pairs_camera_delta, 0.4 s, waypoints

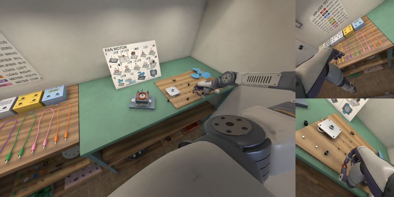R 356 -26 697, 0 68 73, -50 -63 59, 6, tips 18 32 106, 19 61 108, 6 45 64, -10 41 58, -22 41 52. L -518 191 131, 0 69 73, 59 59 -55, 96, tips 15 12 123, 21 -106 124, 4 -106 125, -13 -107 122, -28 -104 102. Base. Camera 531, 0 -69 -73

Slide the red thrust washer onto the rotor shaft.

R: position x=-83 y=-41 z=-54 rotation rx=-0.2 ry=+3.0 rz=+3.3 grip=-6 thumb thumb_x=+0 thumb_y=+3 thumb_z=-1 index index_x=+1 index_y=-5 index_z=-2 middle middle_x=+0 middle_y=+0 middle_z=+0 ring ring_x=+0 ring_y=+0 ring_z=+0 little little_x=+0 little_y=+0 little_z=+0 | L: position x=+0 y=+0 z=+0 | base forward=+0 left=+0 turn_left=+0.0
